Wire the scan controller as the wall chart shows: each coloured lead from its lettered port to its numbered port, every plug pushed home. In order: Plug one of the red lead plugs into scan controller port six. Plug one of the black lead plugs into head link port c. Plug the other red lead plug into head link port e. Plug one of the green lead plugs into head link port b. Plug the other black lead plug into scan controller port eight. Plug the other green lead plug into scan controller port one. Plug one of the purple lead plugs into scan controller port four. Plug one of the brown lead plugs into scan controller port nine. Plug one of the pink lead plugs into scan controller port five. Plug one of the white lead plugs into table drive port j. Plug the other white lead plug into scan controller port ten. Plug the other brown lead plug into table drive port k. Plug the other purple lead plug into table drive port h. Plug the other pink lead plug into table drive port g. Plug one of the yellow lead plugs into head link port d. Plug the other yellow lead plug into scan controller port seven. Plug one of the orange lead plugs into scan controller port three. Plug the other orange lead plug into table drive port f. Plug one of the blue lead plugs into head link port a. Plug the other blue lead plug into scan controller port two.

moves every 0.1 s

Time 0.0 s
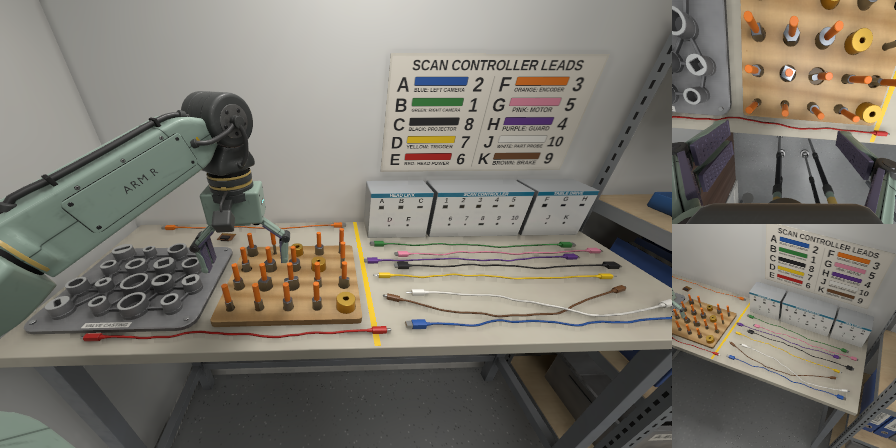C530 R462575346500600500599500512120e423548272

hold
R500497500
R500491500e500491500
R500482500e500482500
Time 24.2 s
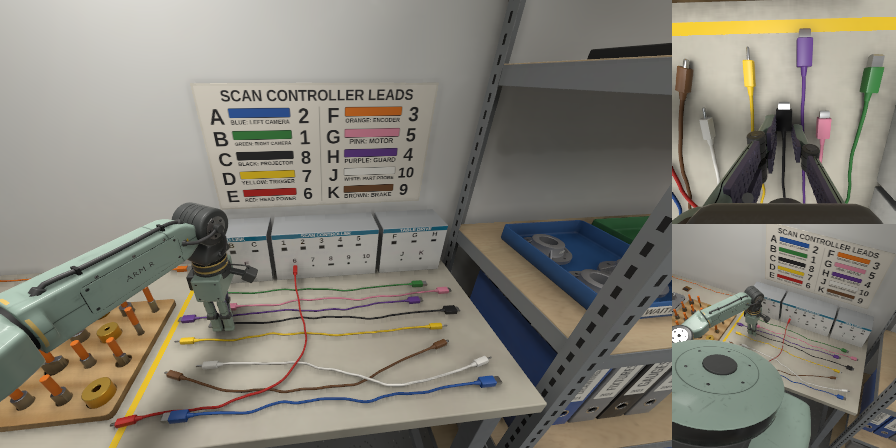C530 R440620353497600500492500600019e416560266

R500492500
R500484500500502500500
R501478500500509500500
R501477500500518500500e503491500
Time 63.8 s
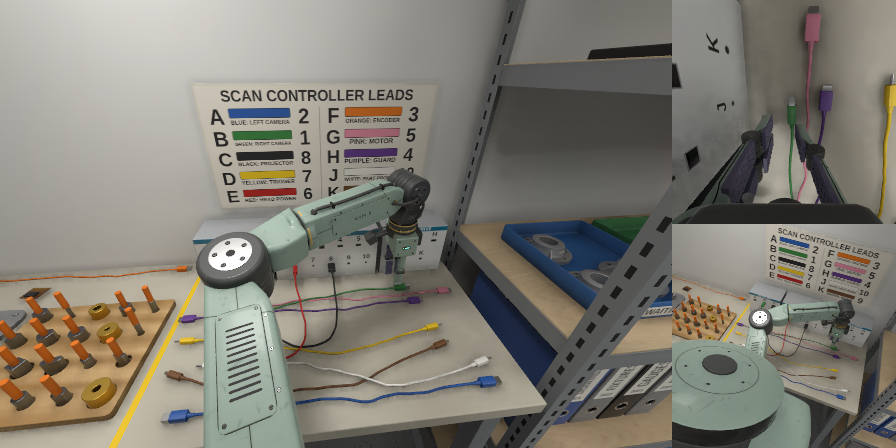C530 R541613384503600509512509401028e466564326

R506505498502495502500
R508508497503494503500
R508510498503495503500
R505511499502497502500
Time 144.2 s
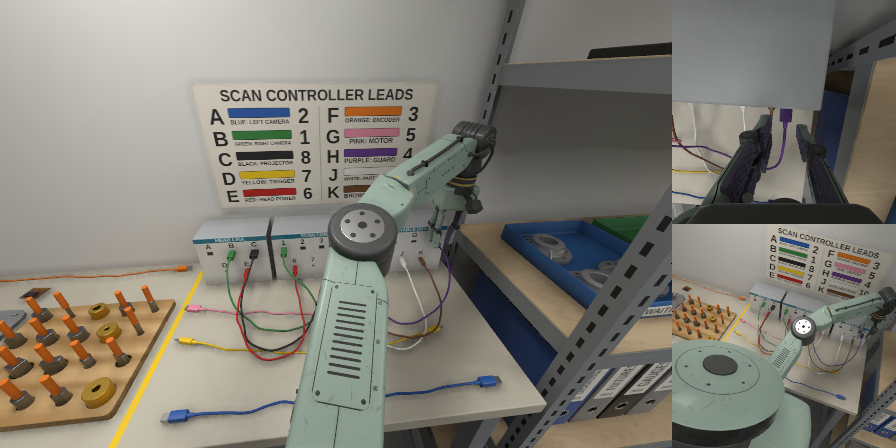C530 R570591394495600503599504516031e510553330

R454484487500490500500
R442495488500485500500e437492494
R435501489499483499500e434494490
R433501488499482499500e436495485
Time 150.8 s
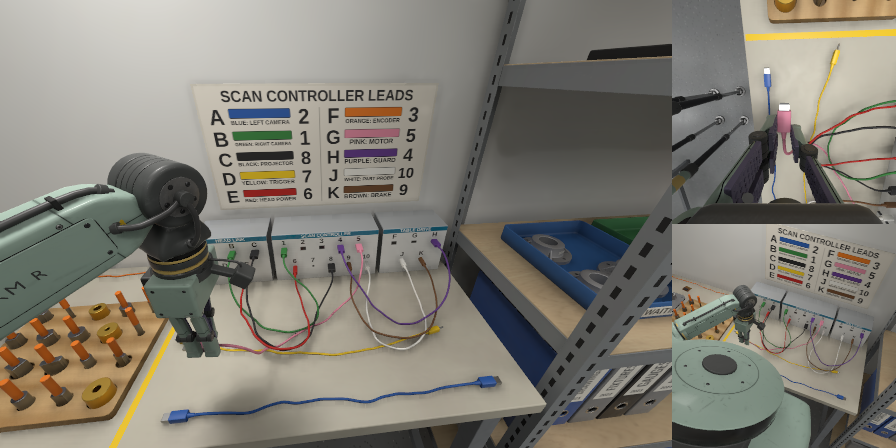C530 R453588316495600500493499600016e419548236

R566501504499531498500e498502544
R565501512499531498500e500503557
R564501519499531499500e507498565
R562501525500529499500e515493566
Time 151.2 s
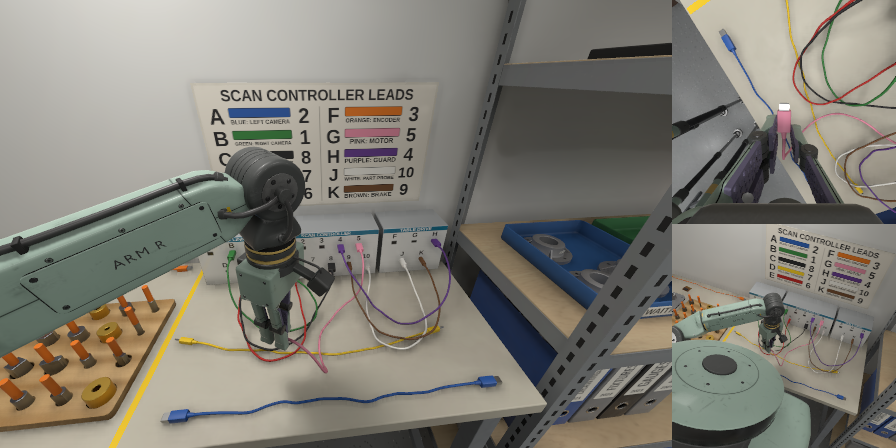C530 R480588320496600501536501593016e420547258

R559501532500526499500e521492565
R557501537501524499500e528493565
R554501541501522499500e532496562
R552501543501521499500e536498558
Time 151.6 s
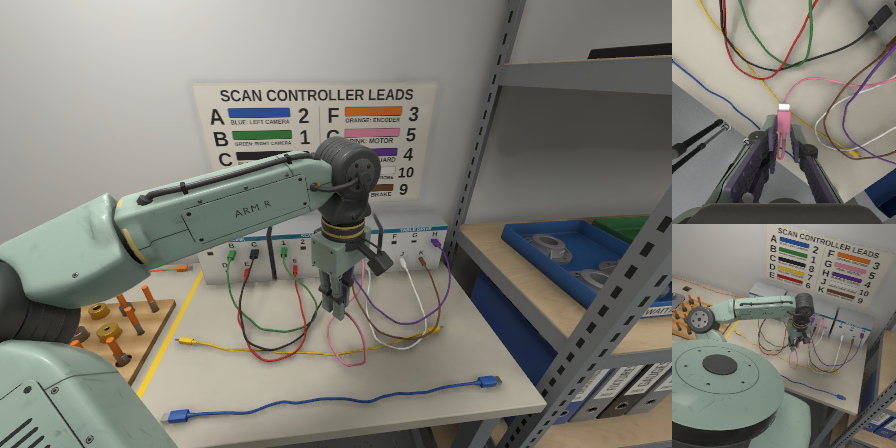C530 R506588338497600501569501572016e431544286

R551501544501521499500e539501555
R551501545501522499500e543504551
R551501545501522499500e545506547
R551502546501521499500e549507543
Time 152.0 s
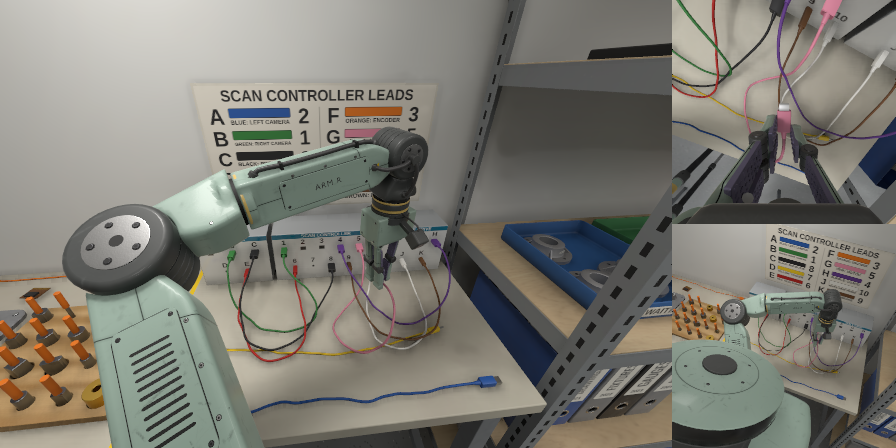C530 R527588357498600501588501547016e450545308

R551502545501521499500e552508539
R550502544502521499500e553510534
R549501543502521499500e554510529
R544503541501518499500e553509523
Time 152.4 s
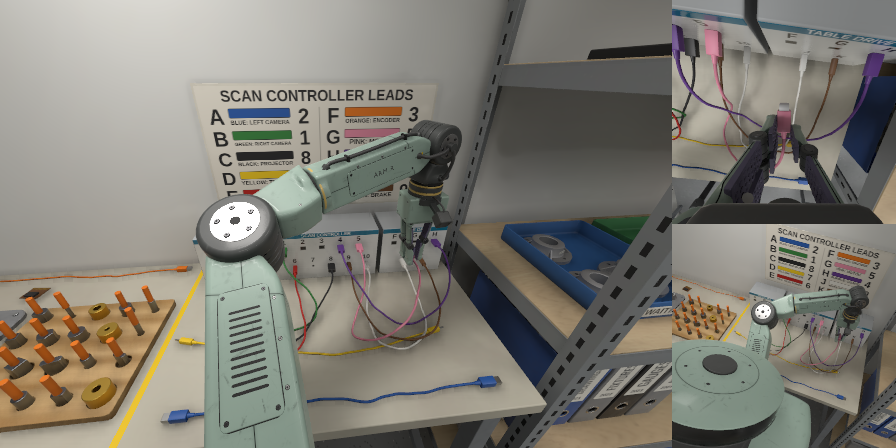C530 R548588375499600502598500520016e473548323

R534507536501512500500
R524511530502506500500
R513515525
R505518521
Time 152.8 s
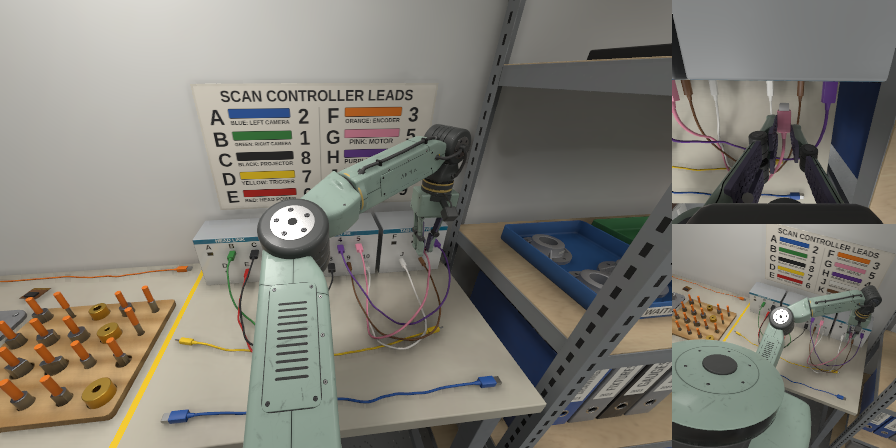C530 R556592386500600502599500512016e488552329

R501514514
R500507506
R500501502
hold
hold
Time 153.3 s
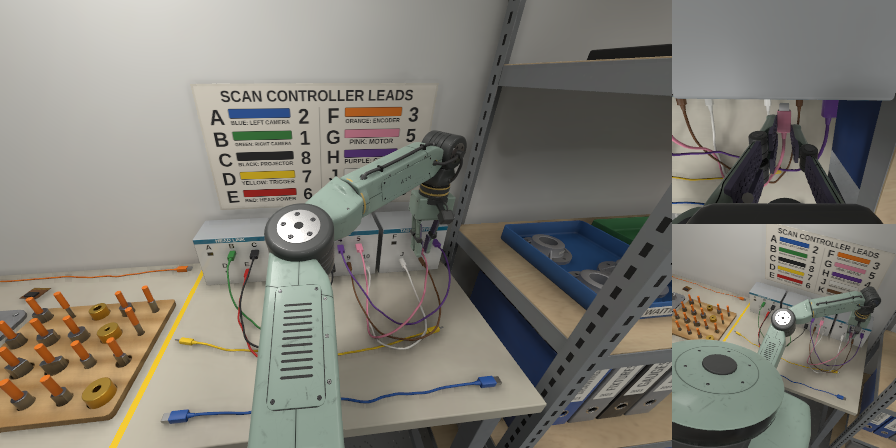C530 R557595390500600503599500512016e490554330

R500501500
hold
hold
R499500504
R499500507
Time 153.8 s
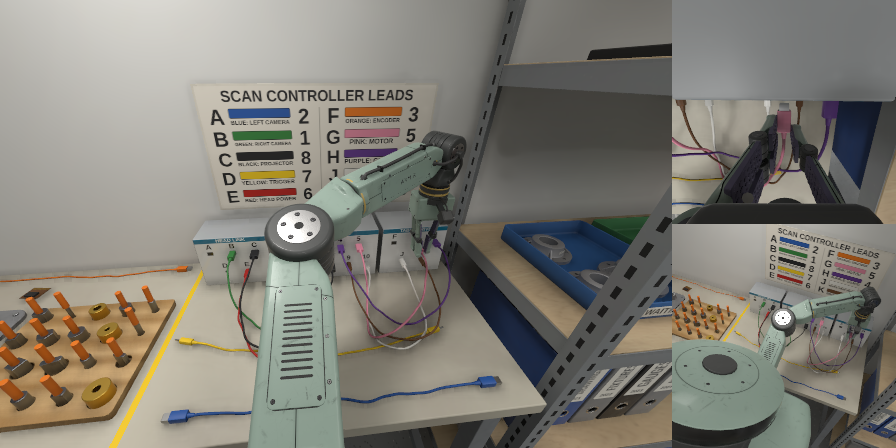C530 R557596390500600503599500512016e490555330

R499501508
R499500508
R499500508
R499500508501500500500
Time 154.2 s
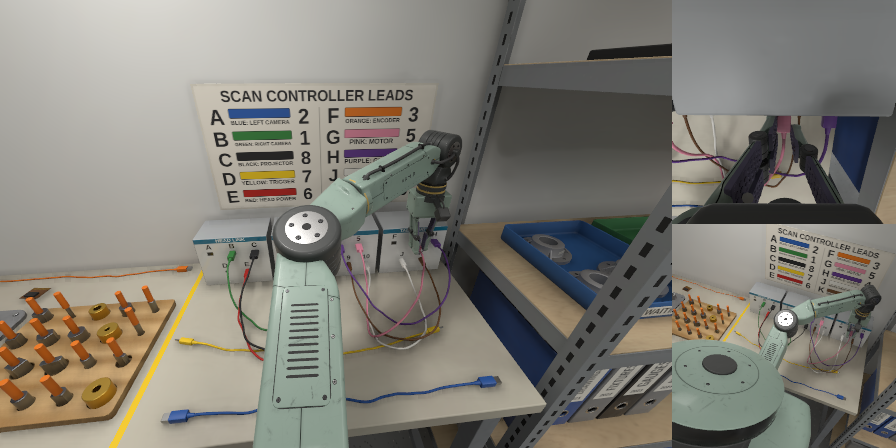C530 R556596393500600502599500512016e493556331

R499500509
R499500511
hold
hold
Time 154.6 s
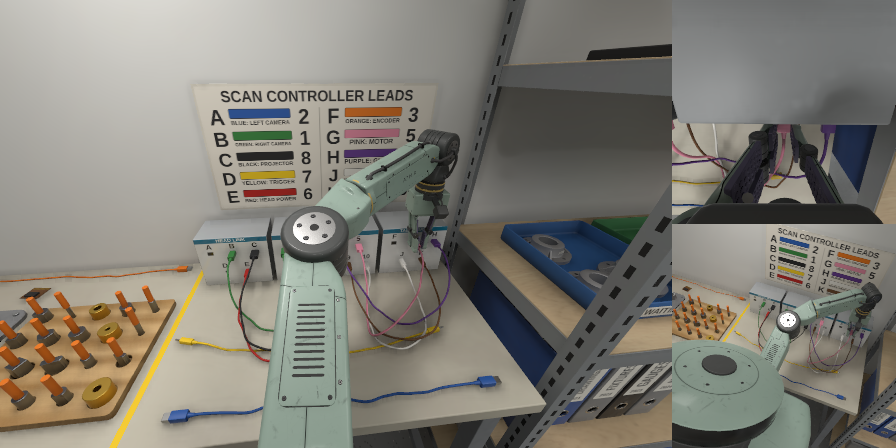C530 R556596395499600501599500512016e495556331

R500500502
R500500499
R500500498
hold
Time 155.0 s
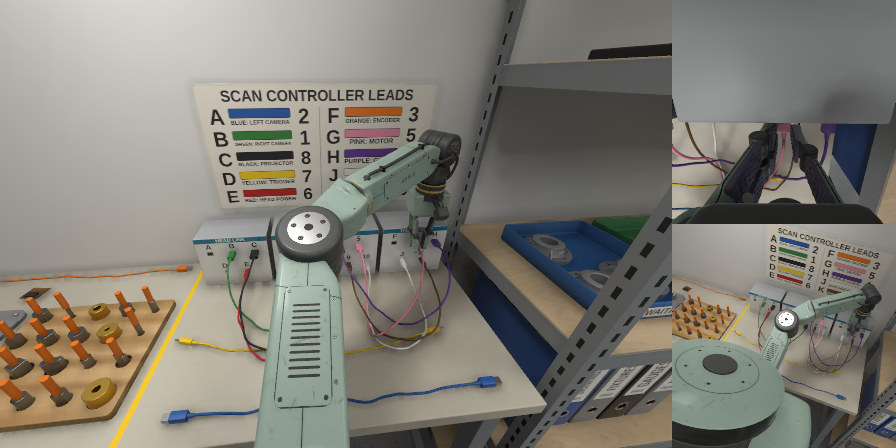C530 R556596394500600504599500512016e493556331

hold
R500500499499500500511
hold
R500500499500500500500
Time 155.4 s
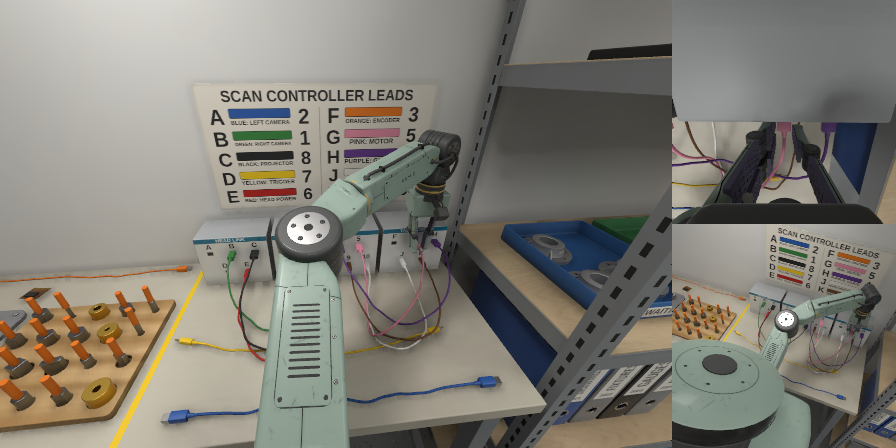C530 R556596394500600503599500512024e493556331

hold
R500498500e500495498
R500492498
R499485494
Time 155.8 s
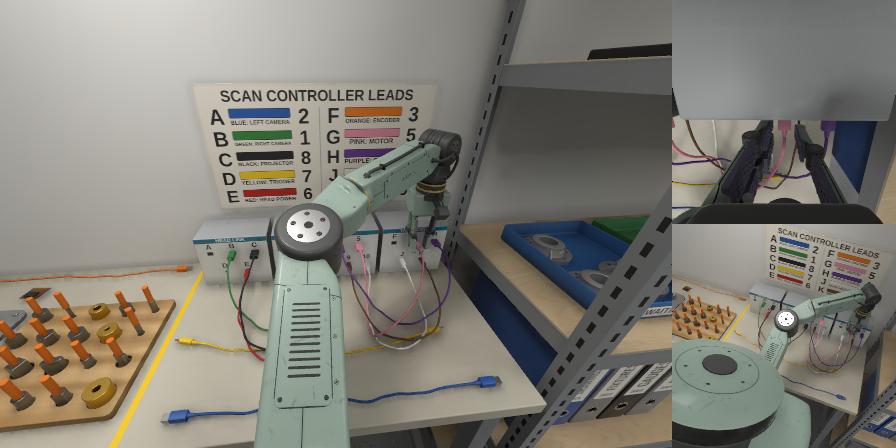C530 R556595394500600503599500512027e493554330

R489479488500498500500
R474477482500495500503
R457485479500489500500e453487486
R444495477499483500500e443490481
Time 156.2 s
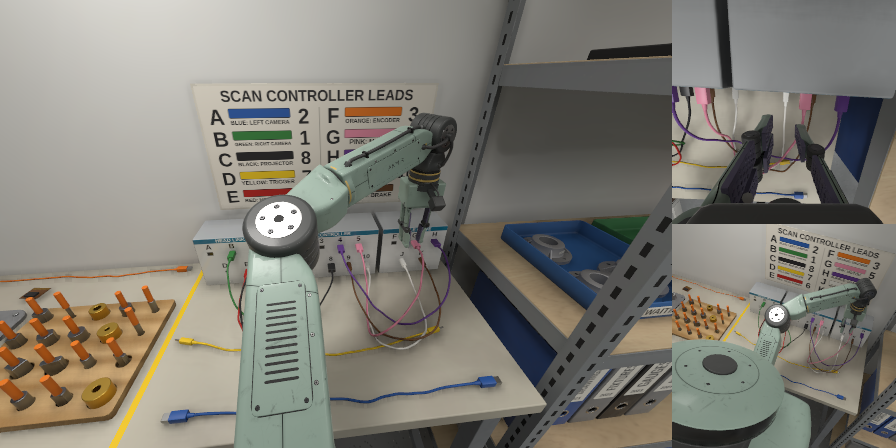C530 R546586387499600504598500519030e482549326

R438501477499481500500e439494476
R438502477499481500500e443496473
R438502476499480500500e447496470
R437501476499480500500e450497466
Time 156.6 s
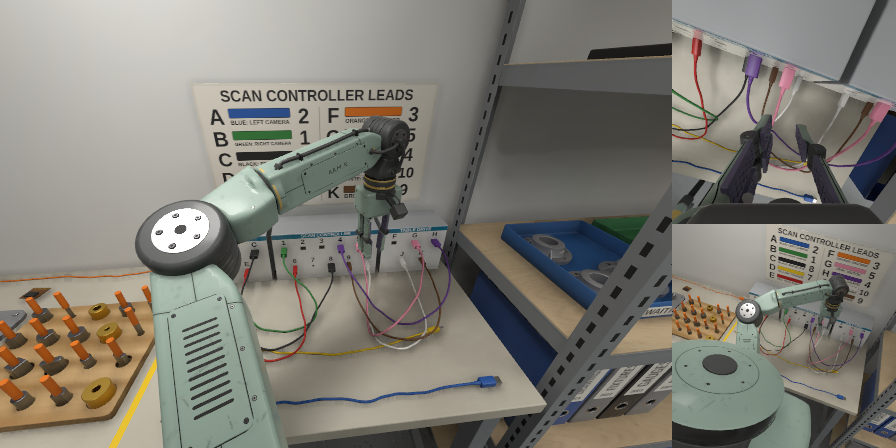C530 R520587377499600504589499546030e456547315

R438501477499481500500e455498464
R438502477499481500500e459499463
R438502477498480500500e462499460
R438501477498480500500e466500459
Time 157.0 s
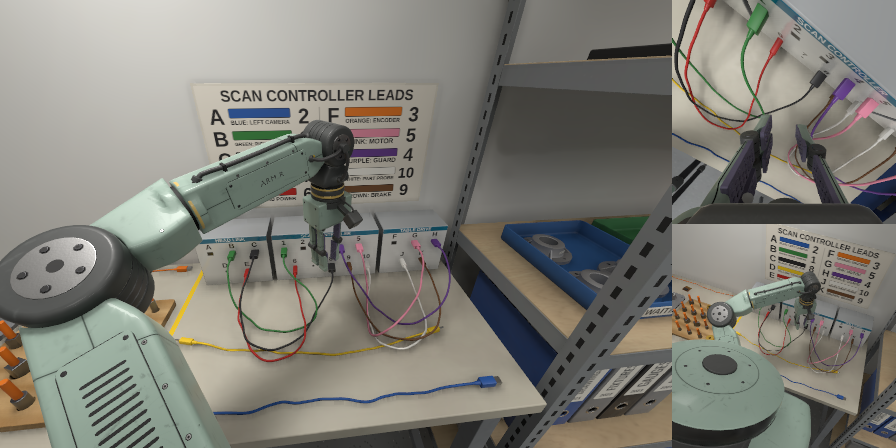C530 R494587367498600503572499569030e438546298

R437501476499480501500e468501456
R437501476499481501500e472502456
R438502477499481500500e476503457
R438502477499480500500e479503457
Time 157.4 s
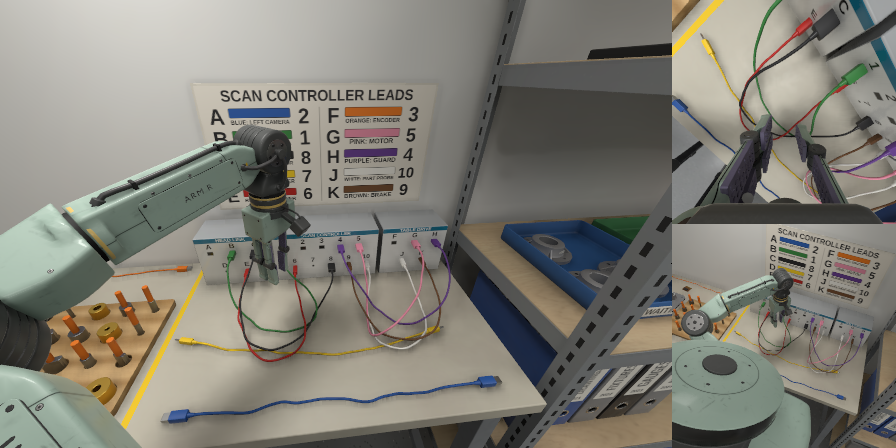C530 R468588357497600502550500587030e426547279

R439501477500481500500e483503458
R440502477500481501500e487502461
R440505478499482501500e489505464
R442511479499484500500e490508468
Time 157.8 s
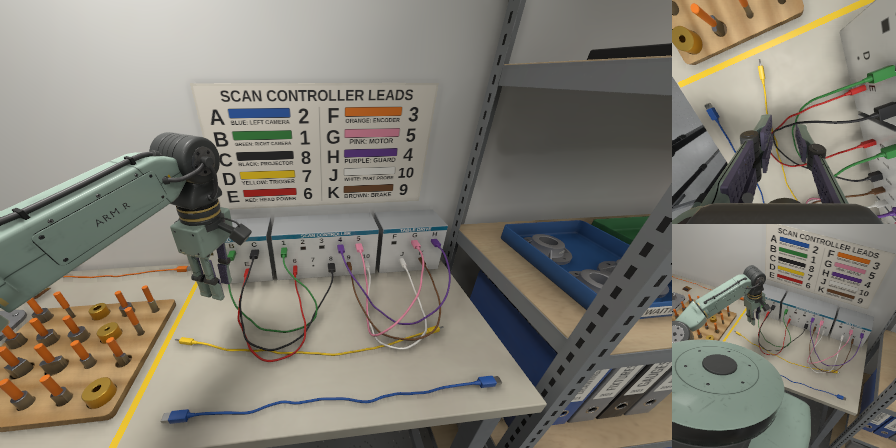C530 R442589347497600501523500597030e419549262

R453526483500490500500e489516473
R467541488e489522480
R483543494e492520491
R493535498
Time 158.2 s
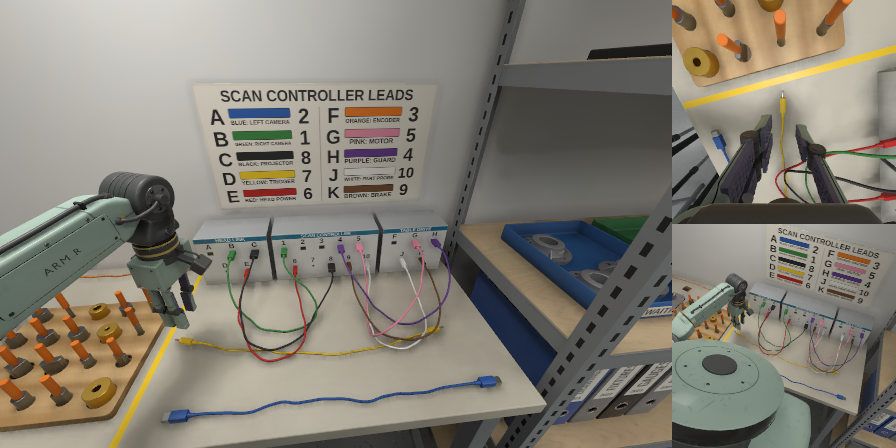C530 R427603341497600501515500599030e415557253

R499520500
R500508500
hold
hold
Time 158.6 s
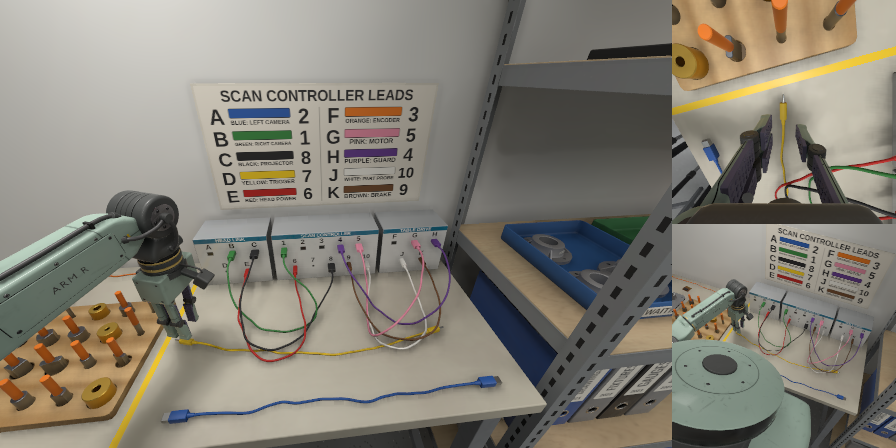C530 R426609341497600501515500599030e414560252

hold
R501508500500500500494
R501516500
R501521499
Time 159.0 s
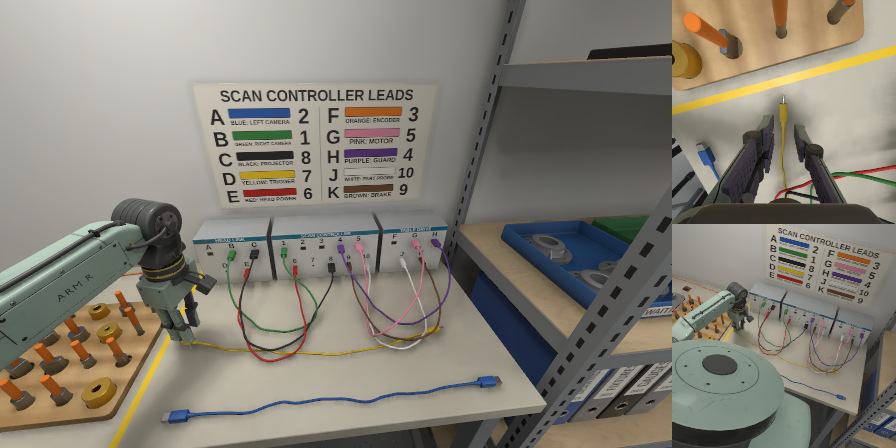C530 R426613341497600501515500599024e414561252

R500521499
R500518499
R500514500e499504499
R500508500500499500500
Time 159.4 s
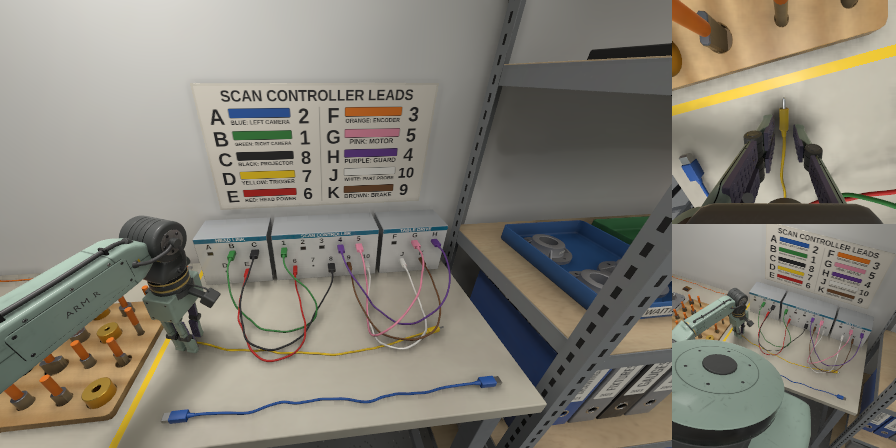C530 R427620341497600501515500599024e413565252

hold
hold
R500500500500500500476
hold
hold
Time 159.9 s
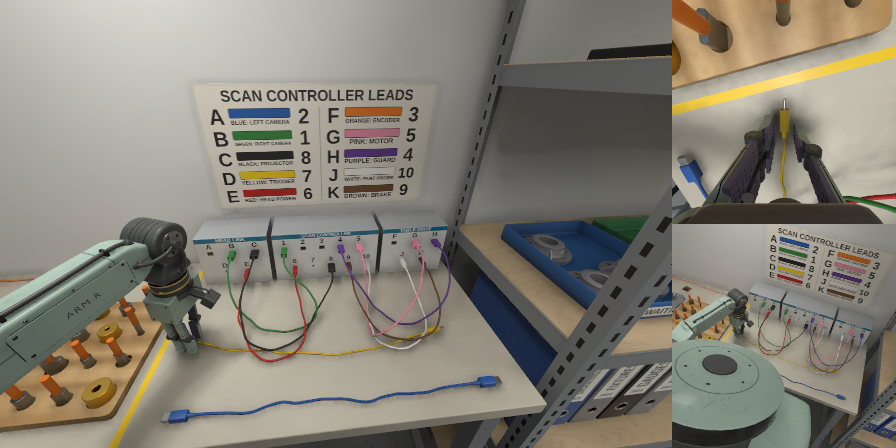C530 R426621341497600500514500599020e413565252

hold
hold
hold
hold
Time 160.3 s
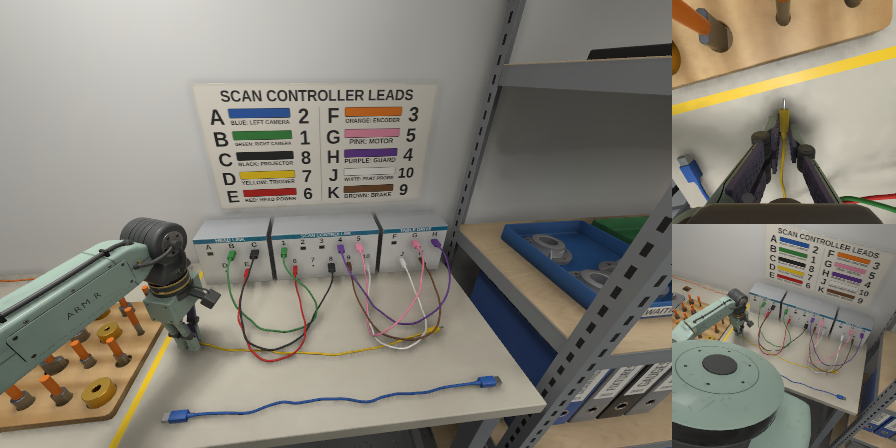C530 R426621341497600500514500599011e413565252

hold
hold
hold
R500492500
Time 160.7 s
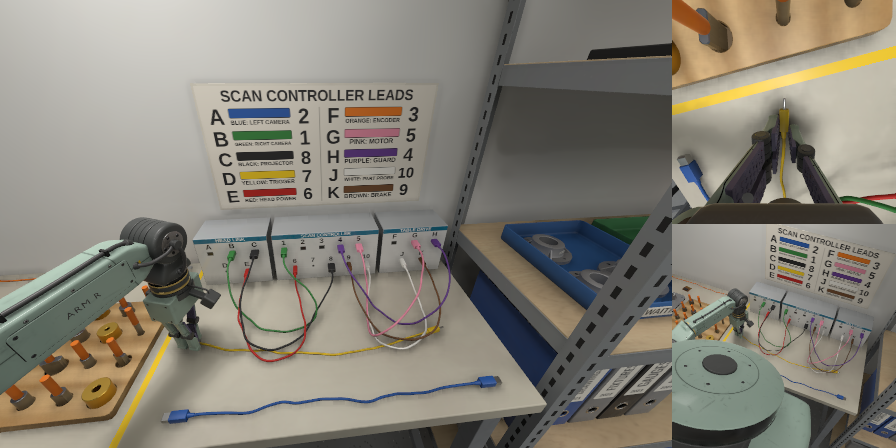C530 R426621341497600500514500599011e413565252

R498482500
R493468498
R487458497e505480497
R483454495e506478497
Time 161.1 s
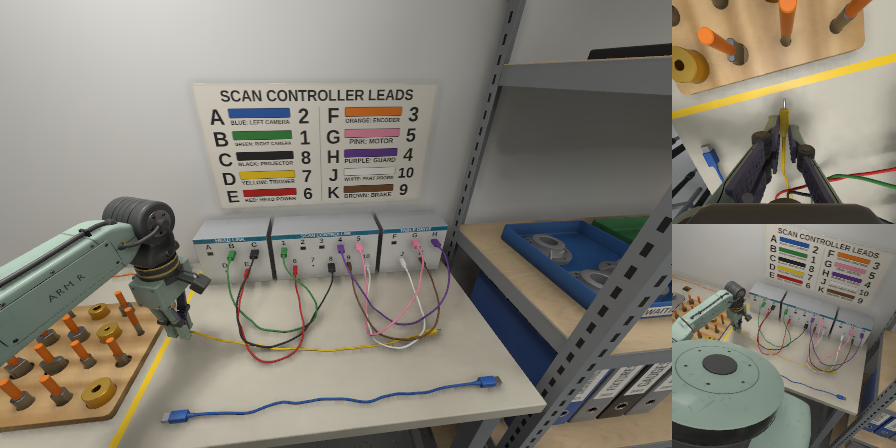C530 R424608340497600501514500599011e414560251

R479454494e506480497
R471459493500501500500e505485497
R463464491500502501500e505486496
R456471490499502501500
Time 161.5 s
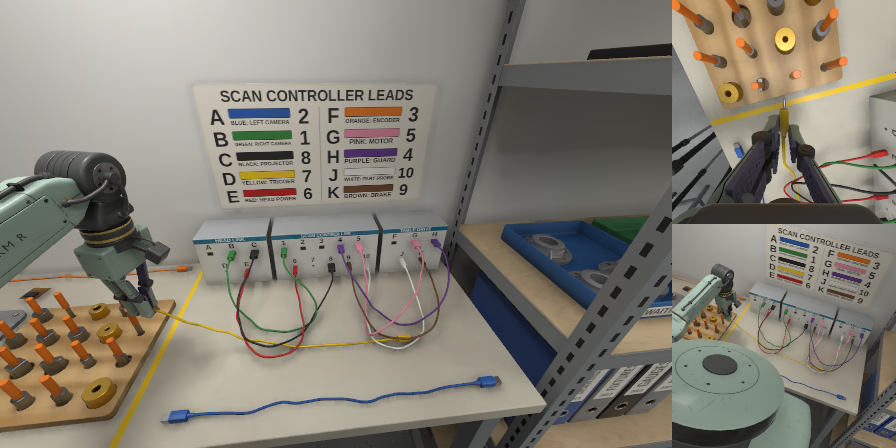C530 R412590337497600501515500599011e416553249

R453476490500502501500
R450479490500503500500
R453480492500505500500e503494507
R478488505502513501500e502496510
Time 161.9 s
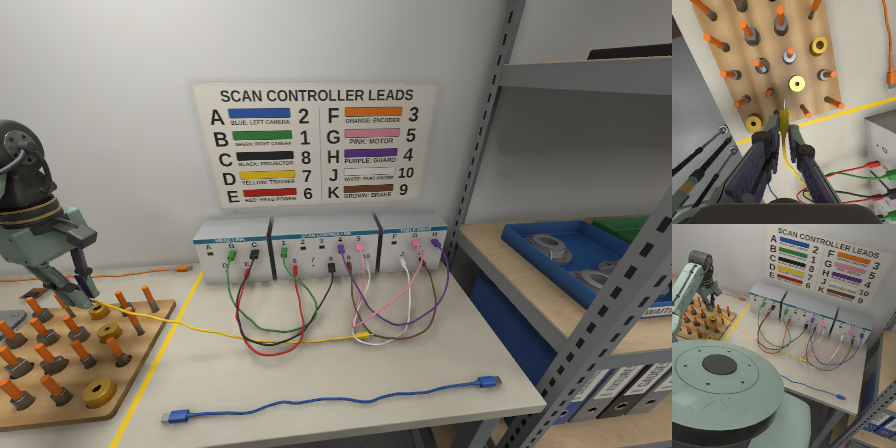C530 R392581333498600501520499598011e417551251

R504497519504522501500e500502511
R523505527505528499500e498509511
R531508527505531497500e497512511
R533510527505533496500e496516514
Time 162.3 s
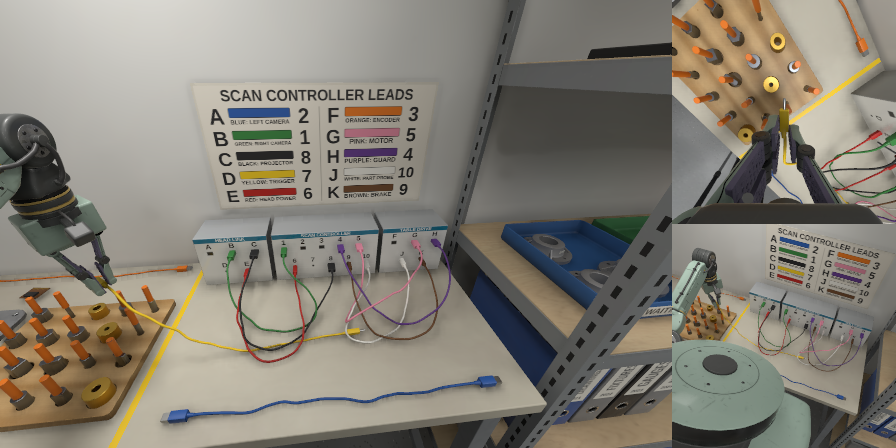C530 R398581342501600508555493583011e417553256

R533509527505533495500e497516518
R533510527504533495500e499514521
R533510527504533494500e502508523
R533510527503532494500e505502525
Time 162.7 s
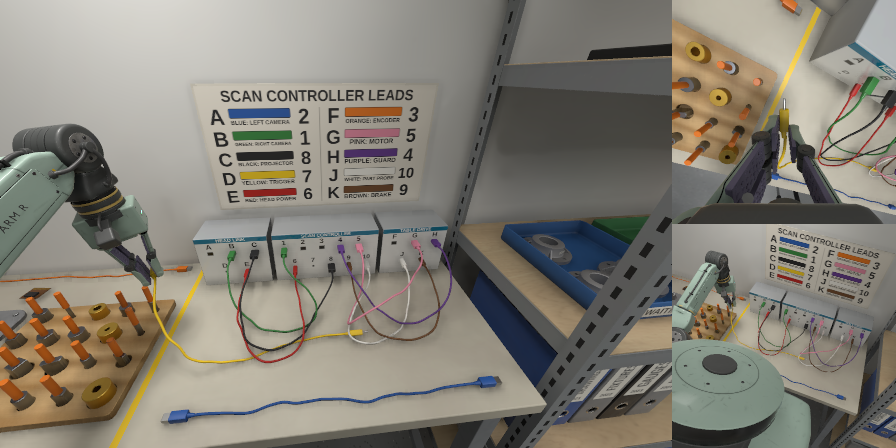C530 R412585353513599510587484547011e416559264

R531511527503531494500e506505529
R526513525502523495500e506509527
R522518521501515497500
R517522518500508499500
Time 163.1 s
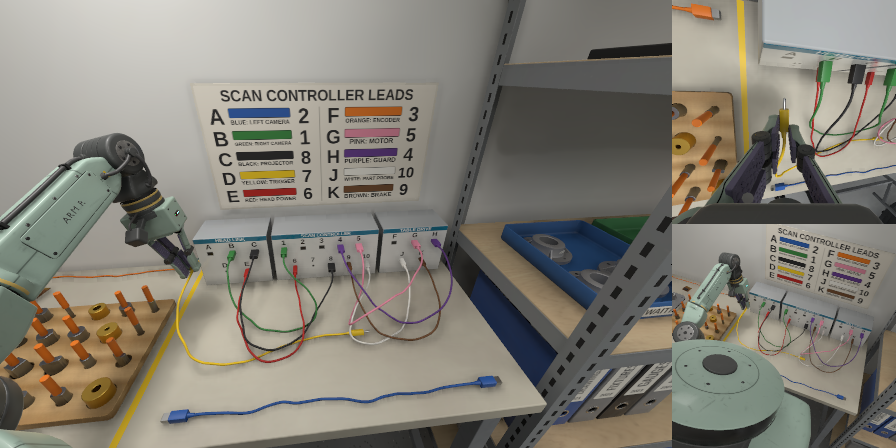C530 R424591364523597506596476513011e419562276

R513526517
R509529515
R508531514e500514506
R506529512e500513505
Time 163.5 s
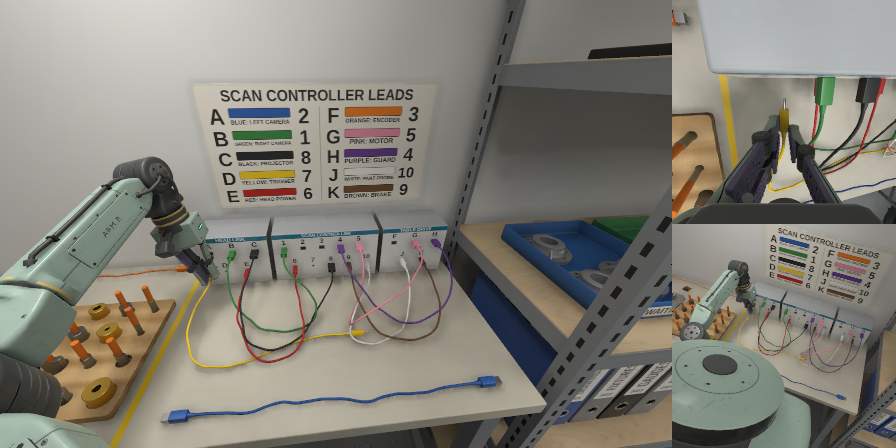C530 R428602370523597505596476511011e419568281

R506526511e501511505
R503517507e500509502
hold
R500500500
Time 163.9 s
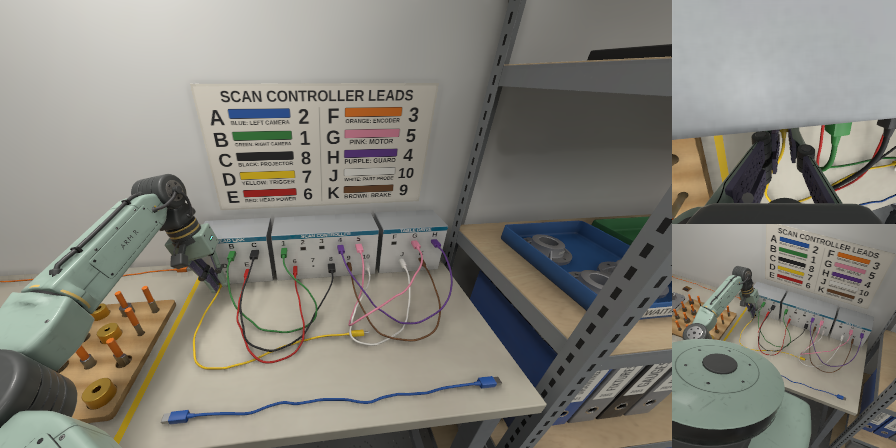C530 R430611374523597506596476511011e420572282

R500501500
hold
hold
hold
R500499502501499500500
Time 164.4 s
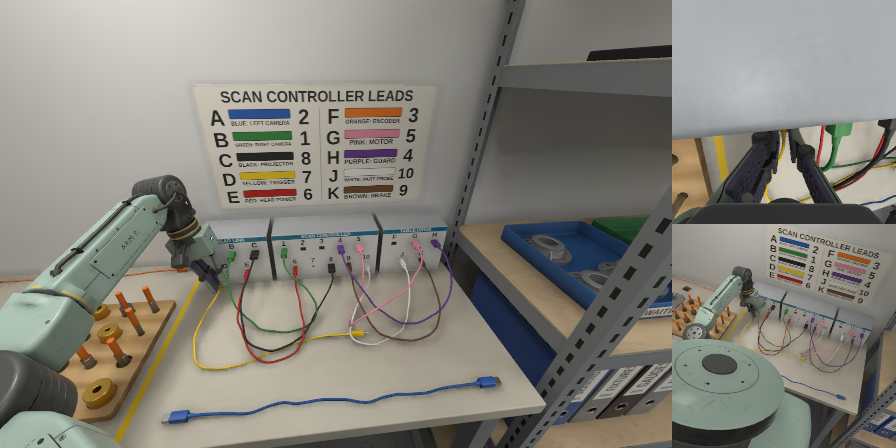C530 R430612374523597506596476511011e420572283

R500499504501498500500
R499499506
R499500508
R499500510501500500500
